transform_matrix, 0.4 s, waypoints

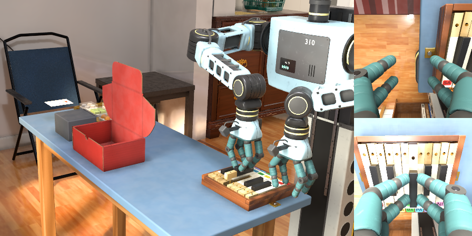R 421 86 78, -1 0 -100, -1 -100 0, 7, tips 19 -11 131, 19 12 131, -19 12 131, -19 -11 131. L 404 240 71, 0 0 -100, -2 -100 0, 49, tips 19 32 131, 19 -33 131, -19 -32 131, -19 32 131. Base. Camera 1307 938 595, -58 -76 -31, -80 60 3
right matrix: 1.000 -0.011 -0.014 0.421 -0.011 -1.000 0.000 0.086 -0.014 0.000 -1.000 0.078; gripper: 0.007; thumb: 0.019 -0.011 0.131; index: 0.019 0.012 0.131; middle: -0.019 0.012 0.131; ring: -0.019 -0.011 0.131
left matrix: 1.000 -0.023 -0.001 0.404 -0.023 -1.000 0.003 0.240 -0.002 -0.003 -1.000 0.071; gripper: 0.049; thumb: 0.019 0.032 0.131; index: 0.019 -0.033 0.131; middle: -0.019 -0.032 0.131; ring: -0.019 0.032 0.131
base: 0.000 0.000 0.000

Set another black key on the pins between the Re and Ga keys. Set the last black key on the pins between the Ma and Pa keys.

right matrix: 0.999 -0.006 -0.044 0.423 -0.006 -1.000 0.001 0.087 -0.044 0.000 -0.999 0.065; gripper: 0.000; thumb: 0.019 -0.002 0.127; index: 0.019 -0.004 0.123; middle: -0.019 -0.005 0.122; ring: -0.019 0.006 0.123
left matrix: 1.000 -0.023 -0.002 0.404 -0.023 -1.000 0.004 0.239 -0.002 -0.004 -1.000 0.071
base: 0.000 -0.001 0.000
